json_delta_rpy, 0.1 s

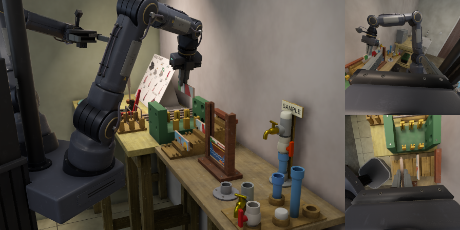R 498 -214 287, 19 28 -94, 83 -56 0, 7. L 342 94 456, -27 -96 -7, -96 26 10, 110. Base. Camera -634 -981 592, 77 56 -30, 58 -81 -3

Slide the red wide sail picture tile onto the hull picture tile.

{"right": {"position": {"x": -4.8, "y": -20.8, "z": 3.3}}, "left": {"position": {"x": -0.1, "y": -0.4, "z": 0.1}}}
